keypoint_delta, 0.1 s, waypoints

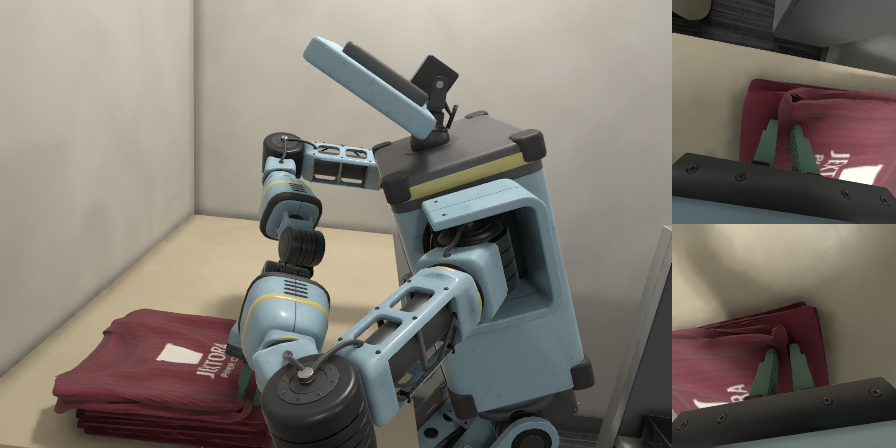R -82 540 881, -22 98 1, 97 22 -7, 17. L -98 539 703, -21 98 2, -97 -21 14, 18. Base. Camera 617, 3 31 95, 100 -9 0

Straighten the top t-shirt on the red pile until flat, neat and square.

R499502501505502500496500500 L500501500504502498495500500 B500500500
